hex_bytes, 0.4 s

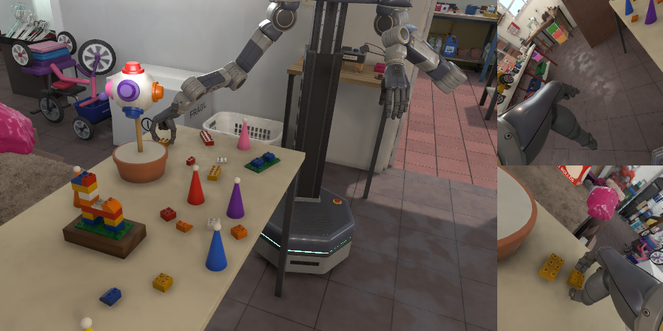R -281 649 1324, 0 100 0, -97 0 25, 42, tips 15 17 125, 24 73 126, 6 74 126, -10 40 66, -21 39 60. L 480 447 1230, 0 100 1, 5 -1 100, 96, tips 15 12 123, 21 -106 124, 4 -106 125, -13 -107 122, -28 -104 102. Base. Camera 1422, 3 49 87, 100 -5 0

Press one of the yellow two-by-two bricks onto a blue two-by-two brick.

7FE800819800800800D878028438007FD7A07FE8007AA800800800800800800800800800800800800800000800800800800800800800800800800800800800800800800800800
